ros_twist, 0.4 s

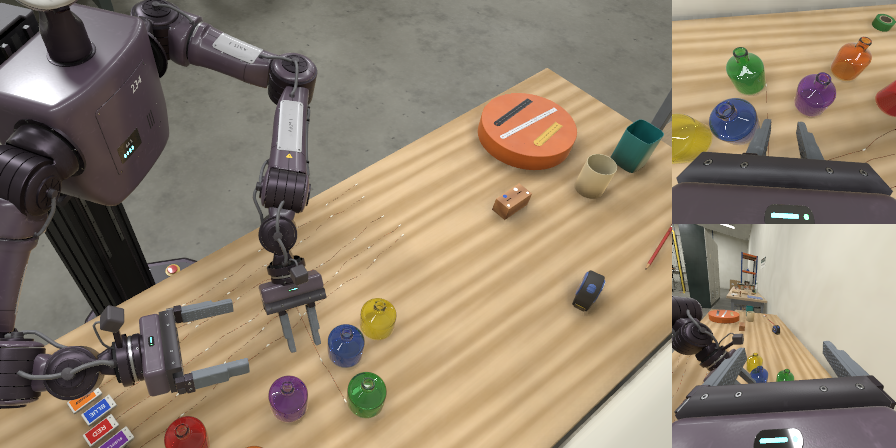R 494 -348 287, 81 59 -7, 58 -77 26, 110. L 552 -220 63, 42 -55 -72, -80 -61 0, 36. Camera 734 -666 1023, -17 59 -79, 95 31 2

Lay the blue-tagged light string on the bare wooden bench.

right_twist: {linear: {x: 0.000, y: 0.001, z: 0.000}, angular: {x: 0.00, y: 0.00, z: 0.00}}
right_gripper: {position: 0.110}
left_twist: {linear: {x: -0.048, y: 0.066, z: 0.147}, angular: {x: -0.16, y: -0.12, z: 0.00}}
left_gripper: {position: 0.102}
